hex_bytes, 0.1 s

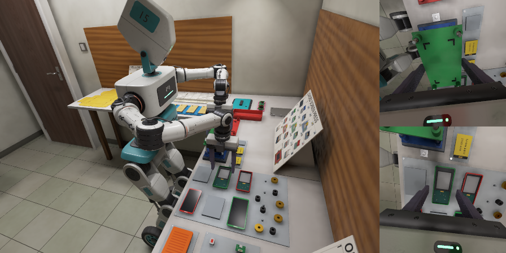R 92 648 721, 0 100 0, 94 0 -35, 80. L 100 609 950, -9 97 -24, 94 0 -35, 109. Base. Camera 1516, -5 50 86, 100 9 0

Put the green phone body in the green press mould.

80080080080080080060282A7FD8AB80080080042C800800800
